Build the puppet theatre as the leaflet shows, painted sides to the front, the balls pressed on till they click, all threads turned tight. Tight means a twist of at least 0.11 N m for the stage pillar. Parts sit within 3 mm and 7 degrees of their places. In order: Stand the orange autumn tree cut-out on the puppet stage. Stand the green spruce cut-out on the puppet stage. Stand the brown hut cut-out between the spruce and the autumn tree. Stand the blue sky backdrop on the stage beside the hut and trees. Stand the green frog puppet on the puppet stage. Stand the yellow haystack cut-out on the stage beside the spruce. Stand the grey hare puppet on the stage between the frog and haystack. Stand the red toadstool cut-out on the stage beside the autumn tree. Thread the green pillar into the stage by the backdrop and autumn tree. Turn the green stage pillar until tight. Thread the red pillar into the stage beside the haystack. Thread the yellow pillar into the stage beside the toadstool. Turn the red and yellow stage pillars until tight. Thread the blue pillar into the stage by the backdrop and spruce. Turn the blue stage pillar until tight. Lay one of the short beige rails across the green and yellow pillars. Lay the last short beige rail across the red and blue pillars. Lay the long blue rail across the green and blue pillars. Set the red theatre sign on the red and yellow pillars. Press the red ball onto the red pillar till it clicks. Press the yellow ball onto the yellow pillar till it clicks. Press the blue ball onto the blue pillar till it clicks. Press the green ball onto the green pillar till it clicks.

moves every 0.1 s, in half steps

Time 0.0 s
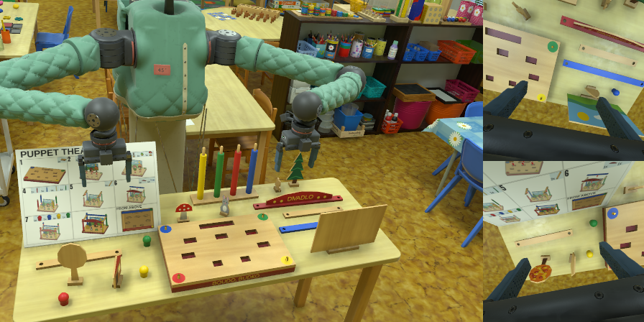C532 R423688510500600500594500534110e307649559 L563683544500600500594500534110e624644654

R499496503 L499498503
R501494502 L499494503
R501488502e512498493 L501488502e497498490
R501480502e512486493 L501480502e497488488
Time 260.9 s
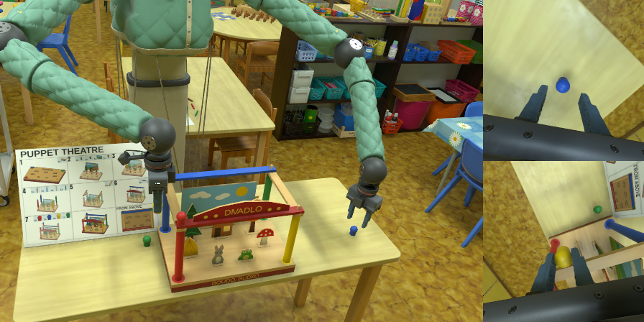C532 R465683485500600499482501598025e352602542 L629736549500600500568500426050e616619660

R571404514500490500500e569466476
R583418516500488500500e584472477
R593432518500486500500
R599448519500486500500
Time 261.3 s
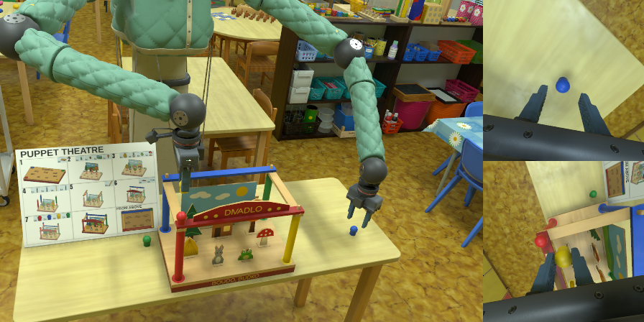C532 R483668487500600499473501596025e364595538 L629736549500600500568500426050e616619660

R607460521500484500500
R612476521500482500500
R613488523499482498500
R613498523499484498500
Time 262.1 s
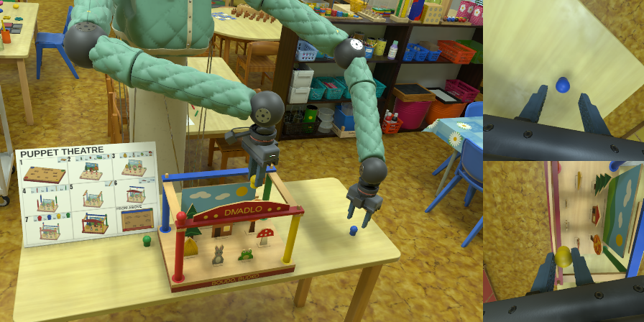C532 R530666495500600500451500587025e407595538 L629736549500600500568500426050e617618660

R615512523497482499500
R613518523499484498500
R607522521499484498500
R591530517499486498500
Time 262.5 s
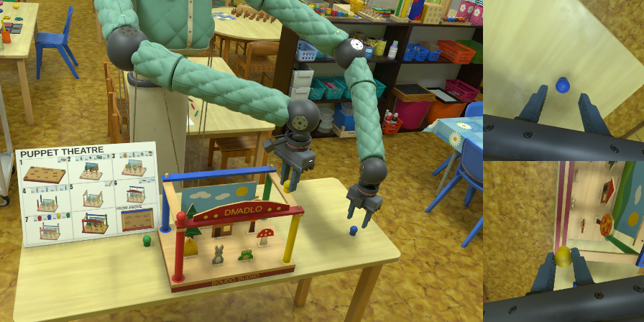C532 R551670498500600500442500581025e432597544 L629736549500600500568500426050e617618660

R574536515499490498500
R543540510499494498500
R515536505
R498522501
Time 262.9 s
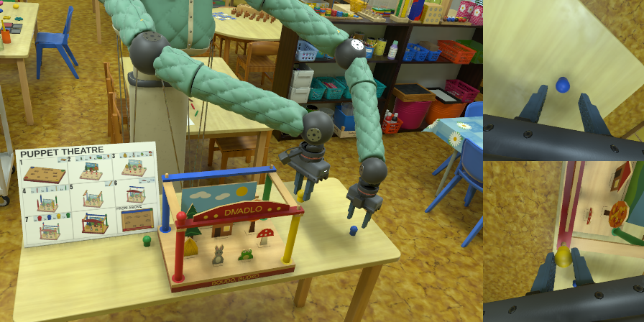C532 R562679500501600500438501578025e445600551 L629736548500600500568500426050e617618660

R496506500
R496498500
hold
hold
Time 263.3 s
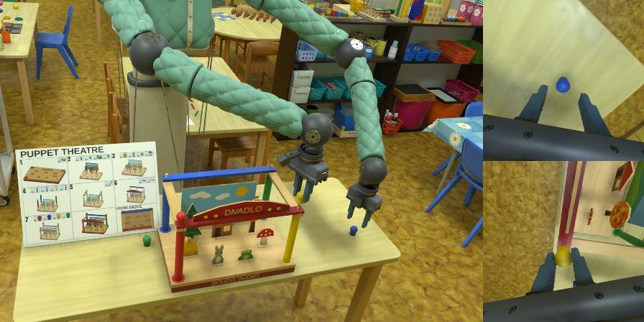C532 R562680500501600500438501578025e446601551 L629736549500600500568500426050e617618660

hold
R498502504
R496508505
R496512505
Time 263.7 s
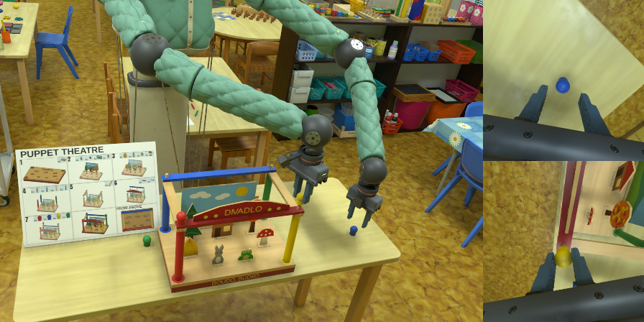C532 R562681500501600500438501578025e446602552 L629736549500600500568500426050e617618660

R495510503
R497510502
R497510502
R498510504
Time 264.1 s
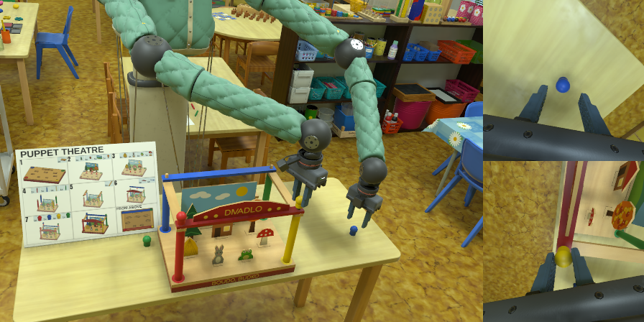C532 R562684500501600500438501578025e446603552 L629736549500600500568500426050e617618660

R498508504
R497504502
hold
hold
hold
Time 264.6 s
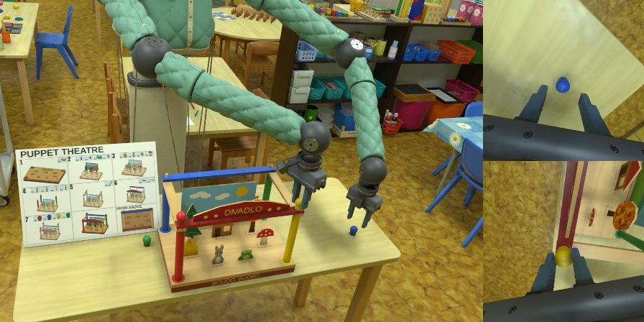C532 R562686500501600500438501578025e447604553 L629736549500600500568500426050e617618660

R497500502
R497506502
R497512502
R497516502
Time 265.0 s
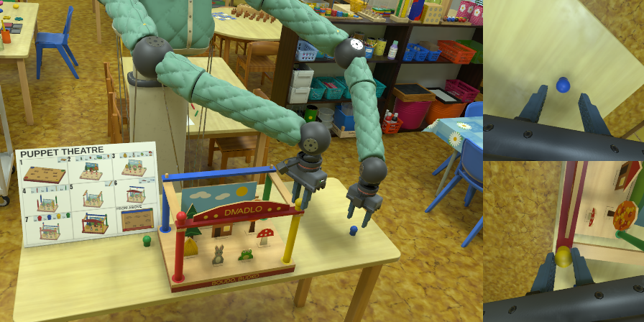C532 R562686500501600500438501578025e447604553 L629736549500600500568500426050e617618660

R497520502
R497522502
R497524502
hold
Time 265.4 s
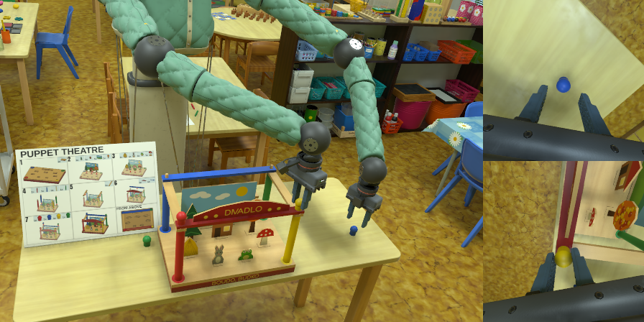C532 R562686500501600500438501578025e449605554 L629736549500600500568500426050e616619660

hold
R497512502
R495502503
R497496502 L498496501
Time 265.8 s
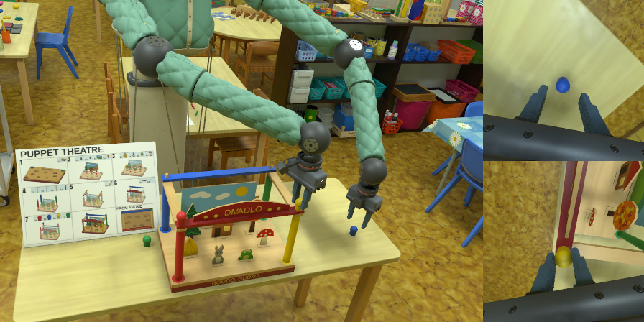C532 R562686500501600500438501578025e448605554 L629737548500600500568500426050e616619659

R497492502
hold
R497490502
hold
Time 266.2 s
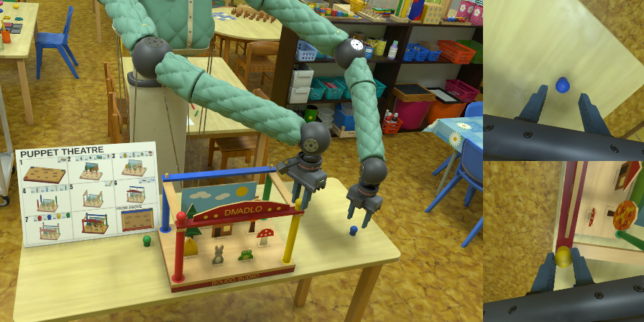C532 R562686500501600500438501578025e447604553 L629736548500600500568500426050e617619660

hold
R497490502498500501517
hold
hold
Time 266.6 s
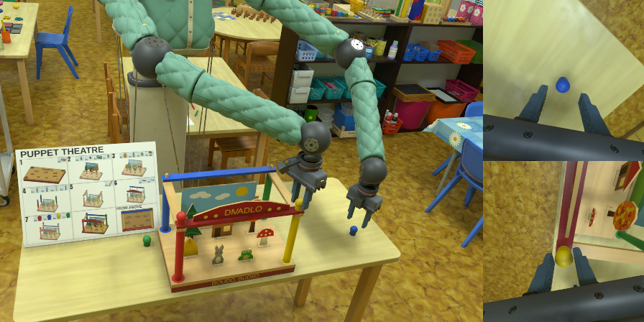C532 R562686500500600499438501578041e447604553 L629736548500600500568500426050e617618660

hold
R495496503 L497498502
R497480502 L497514502
R497460502 L497528502
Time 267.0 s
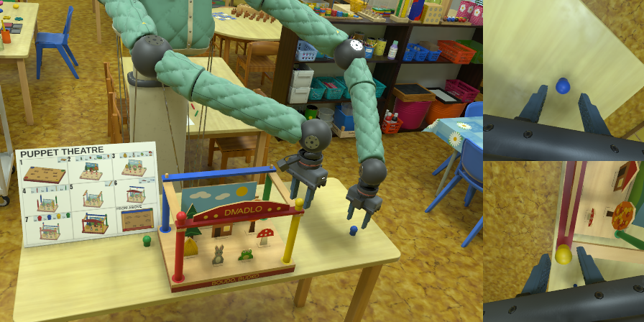C532 R562683500500600499438501578042e447603553 L629739549500600500568500426050e616619660

R490442499 L497540502
R476440495502502499508 L497538502
R445446481502506499500 L497528502e470530464
R417456472500510500500 L497516502500500500460e474522467
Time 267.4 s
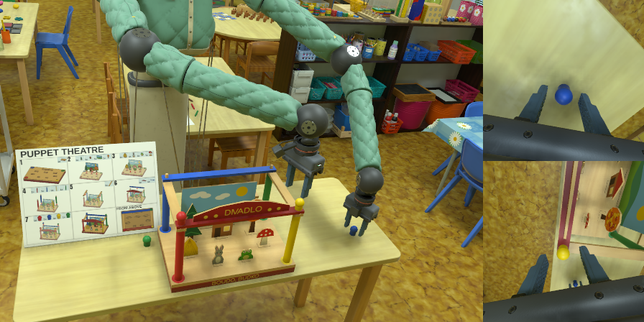C532 R555672498500600499440501580050e439598548 L629746549500600500568500426050e613624657

R396472463500512500500 L498502501500500500460
R392478461500512500500 L498496501500500500460
R386488459500512500500 L498496501500500500470
R390492462503512501500
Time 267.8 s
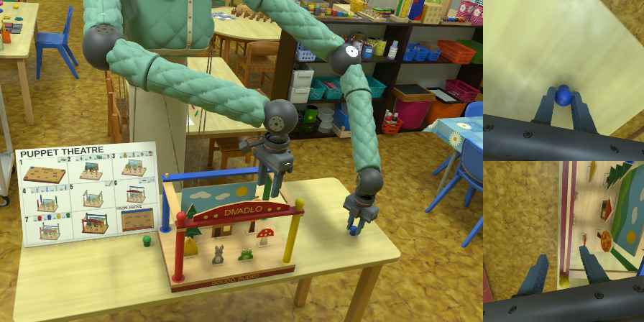C532 R533669490501600499447501585050e418596540 L629747549500600500568500426025e613624657

R390498462503514501500
R392500461500514500500 L499496503
R389500460500512500500
R386500459500512500500e438502492
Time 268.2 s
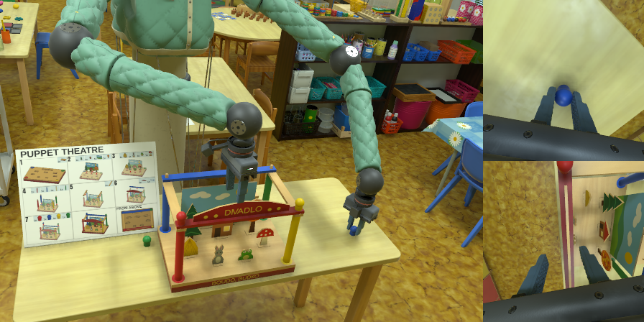C532 R514669483500600499454501589050e398596537 L629747549500600500568500426025e613624657

R386502459500514500500e441502495
R392500461500514500500e442502499
R390500462500512500500
R393500463500512500500
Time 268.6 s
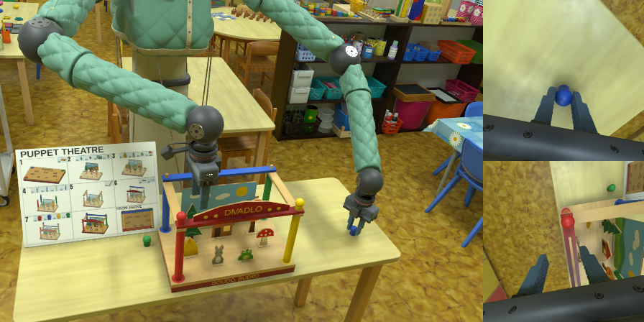C532 R488670473500600499464501593050e380595536 L629747549500600500568500426025e613624657

R404500466503512501500
R419500473503510501500
R442500480500506500500
R460500486
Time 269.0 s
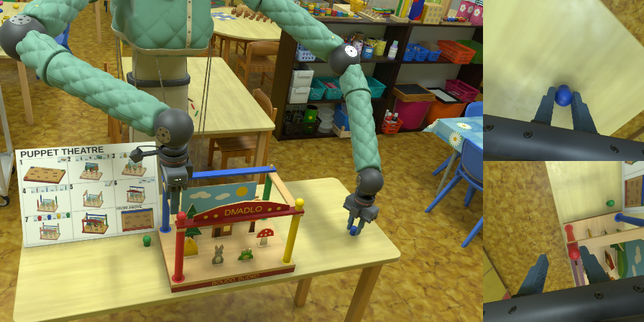C532 R474671468500600500469500595050e368595537 L629747549500600500568500426025e613624657

R481498495500502500500
hold
R497498502
hold
L498492501
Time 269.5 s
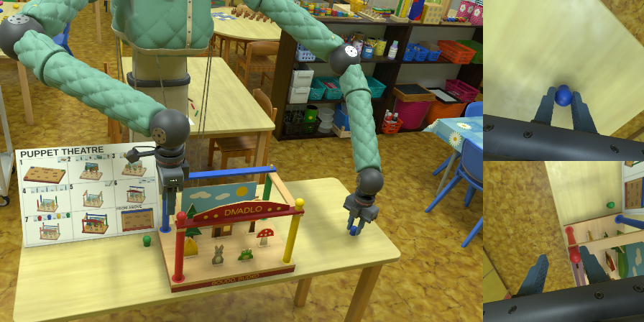C532 R472671467500600500470500595050e366595537 L629747549500600500568501426025e612624657

L497476502
L497456502
L491426501
L483404498
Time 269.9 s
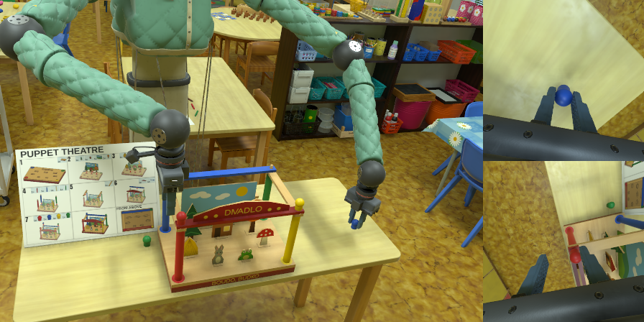C532 R472671467500600500470500595050e366595537 L628737548500600500568500426025e616620660

L468392497e518458503
L455394494e514458496
L439402491500500500500e508466491
L429408490e505472488
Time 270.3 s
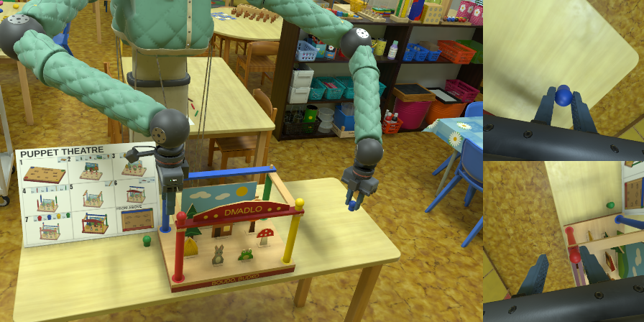C532 R472671467500600500470500595050e366595537 L618716547500600500568500426025e622610664

L417414488e500478479
L413424490e496484477
L405428488e492488470
L403438489e489494465
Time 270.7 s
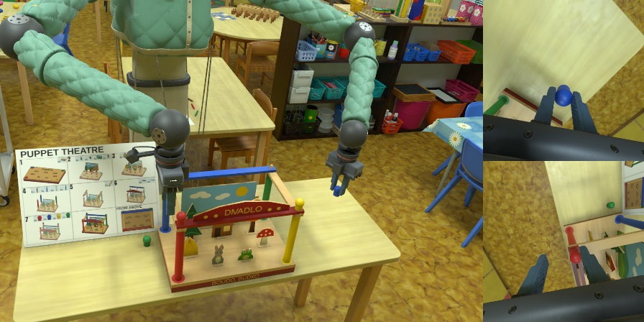C532 R472671467500600500470500595050e366595537 L600701545500600500568500426025e623604664

L397440486e485496458
L395448487e482500453
L392450484e479500448
L393456486e475506445
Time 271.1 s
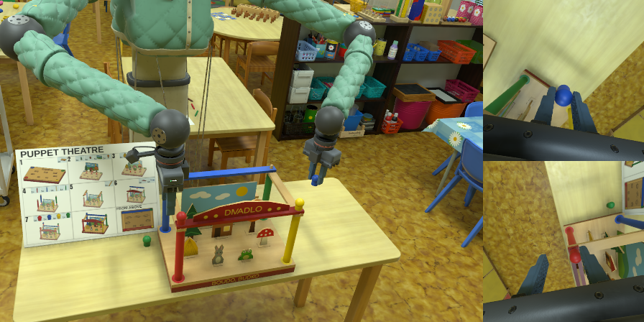C532 R472671467500600500470500595050e366595537 L579691542500600500568500426025e622601659

L393458486e473502442
L390462485
L390464485
L388466486
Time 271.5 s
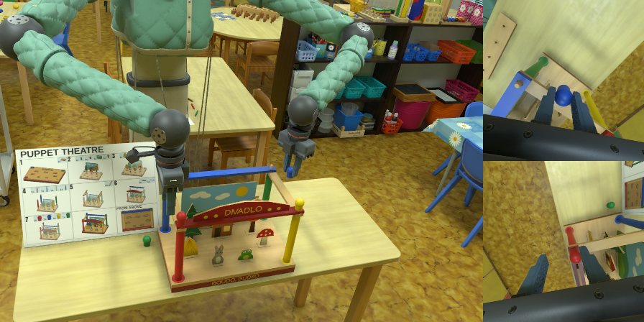C532 R472671467500600500470500595050e366595537 L557684539500600500568500426025e618601650

L390468485e460508431
L390472485e456506428
L390472485e453506428
L387472485
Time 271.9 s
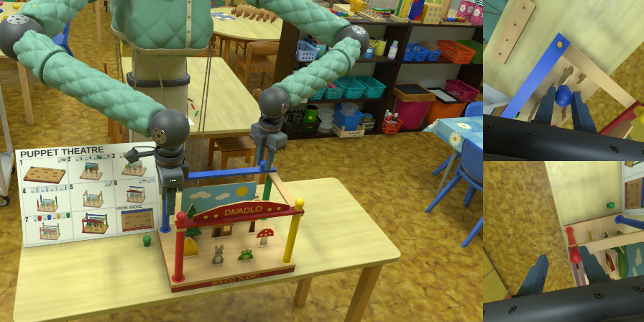C532 R472671467500600500470500595050e366595537 L534679536500600500568500426025e610601638

L387474485
L388474486501500502500
L388476486e439508427
L388478486
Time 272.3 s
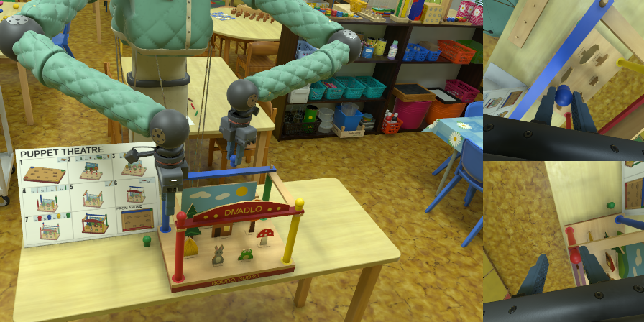C532 R472671467500600500470500595050e366595537 L511674532500600500568501426025e600603624

L390480485
L388482486
L390484485e423508431
L388490486
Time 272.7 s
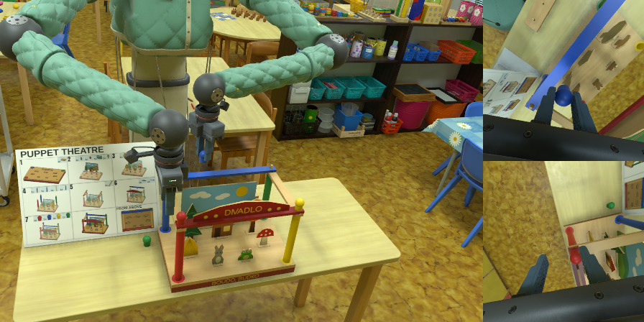C532 R472671467500600500470500595050e366595537 L490671530500600501568501426025e587604611

L391496487
L391506487
L411518489
L429530493e433524465
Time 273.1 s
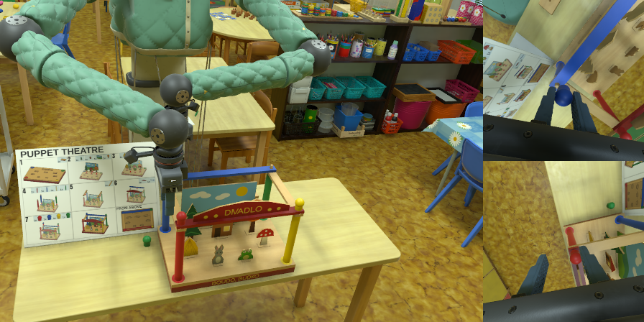C532 R472671467500600500470500595050e366595537 L467674526500600501568501426025e571607601

L462534499e458520480
L487532501
L499522503
L502508503
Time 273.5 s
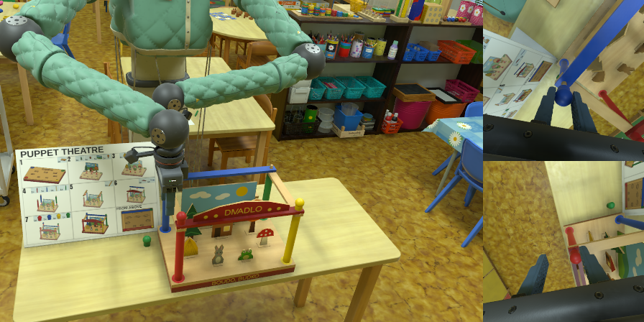C532 R472671467500600500470500595050e367595537 L464680526499600501568501426025e567610599

hold
hold
hold
hold
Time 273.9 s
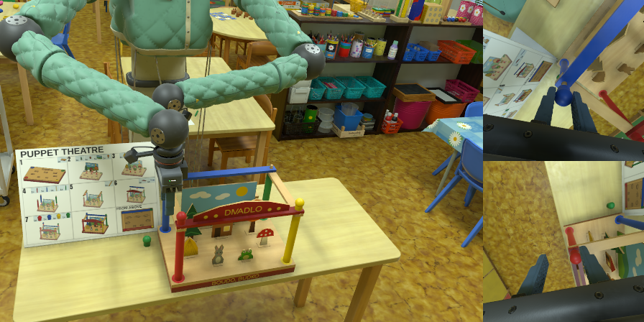C532 R472671467500600500470500595050e366595537 L463680526499600500568501426025e566610599

hold
hold
hold
L505498504
hold
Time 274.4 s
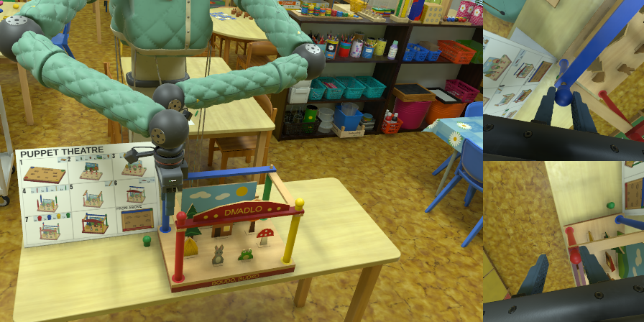C532 R472671467500600500470500595050e366595537 L464680526499600500568501426025e567610599

L503498505
L500496504
hold
L501498502
L501504502
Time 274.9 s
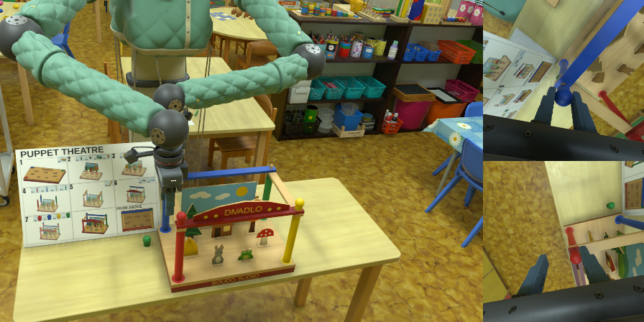C532 R472671467500600500470500595050e366595537 L464681526499600500568501426025e567610599

L500508504
L500510504
L501508502
L501510502
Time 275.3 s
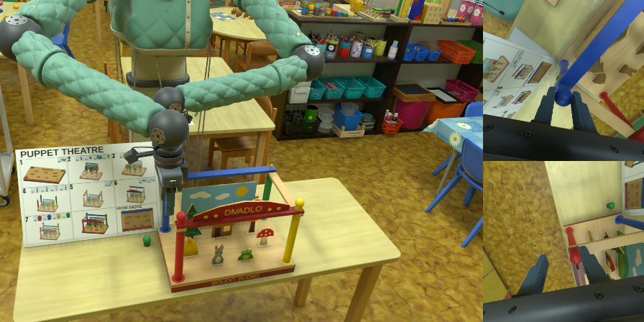C532 R472671467500600500470500595050e366595537 L464683526499600501568501426025e566612599

L502510503
L500510504
L501508502
hold
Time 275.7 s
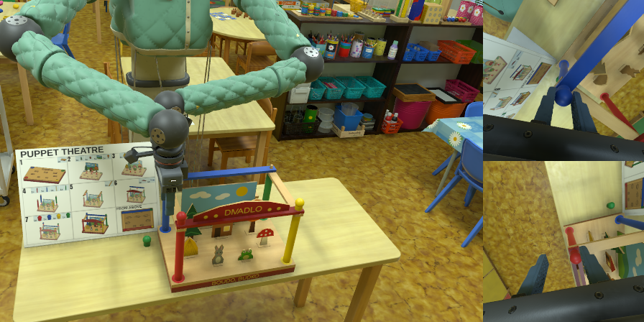C532 R472671467500600500470500595050e366595537 L464686526499600501568501426025e566613600

hold
hold
L500502504
L500508504
L502512503
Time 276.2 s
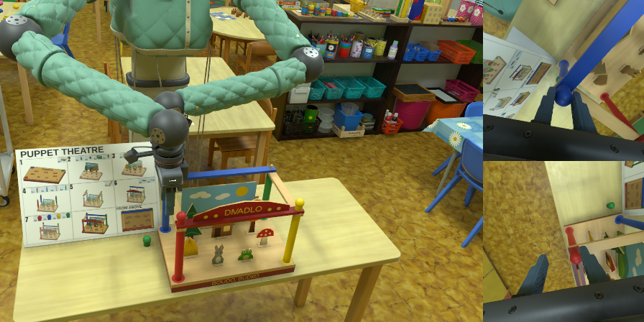C532 R472671467500600500470500595050e366595537 L464686526499600500568501426025e566613600

L502518503
L502522503
L502524503
L502524503
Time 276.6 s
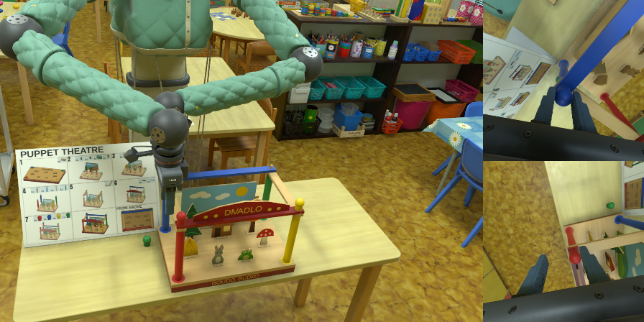C532 R472671468500600500470500595050e367595537 L464686526499600500568500426025e565614600

hold
hold
L503512505
L503502505
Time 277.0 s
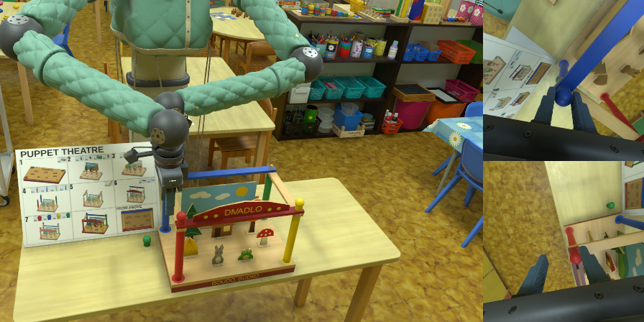C532 R472671467500600500470500595050e367595537 L464686526499600500568501426025e565614600

L502496503
L500492504
hold
hold
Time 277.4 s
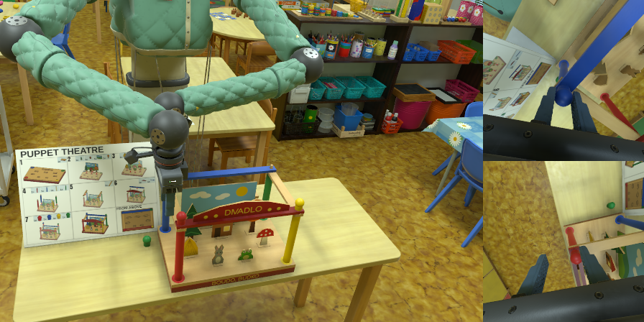C532 R472671467500600500470500595050e367595537 L464686526499600500568501426025e566614600

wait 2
L502492503
hold
L502492503500500500517
hold
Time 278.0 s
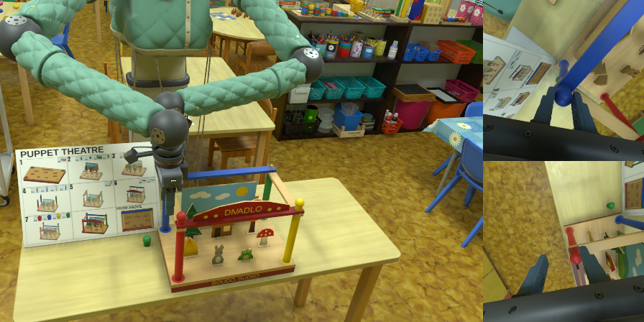C532 R472671467500600500470500595050e366595537 L464686526499600500568501426037e566614600

hold
hold
R500498504 L499496503
R492502518 L499480503
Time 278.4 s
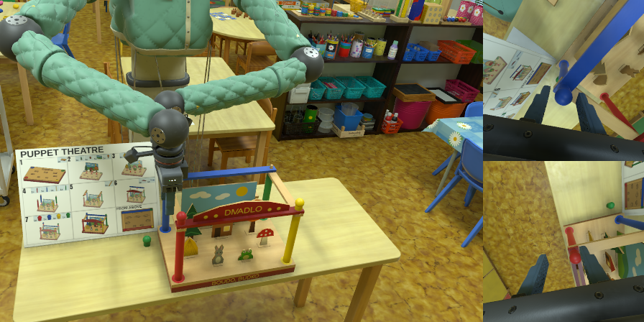C532 R472671468500600500470500595050e366595537 L464685526499600500568501426042e566614600

R485508539501500497500 L502462503e494482490
R472516567501500495500 L503446505
R462522587501500495500 L504442511
R457524597501500495500 L508460530
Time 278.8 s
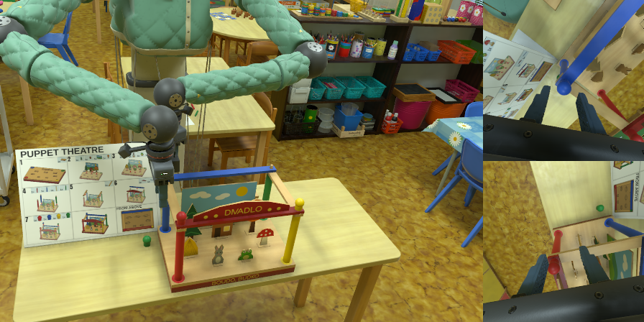C532 R465675481503600501470500595050e355597540 L464675527499600500568500426042e568609599

R458526603503500494500 L518484547
R457532606503500494500e432522526 L530518568500498500500
R459538600503500494500 L535542581500496500500
R460550595503500494500 L538556589e542532545
